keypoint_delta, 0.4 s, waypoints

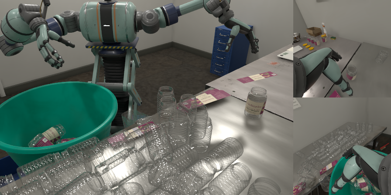R -310 297 863, 75 66 4, -13 21 -97, 96, tips 15 -12 123, 21 106 124, 4 106 125, -13 107 122. L 385 322 943, -3 87 -49, -100 -4 0, 96, tips 15 12 123, 21 -106 124, 4 -106 125, -13 -107 122. Camera 1353, -1 50 87, 100 2 0

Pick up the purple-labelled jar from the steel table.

R500500500 L554591420516527545516507535
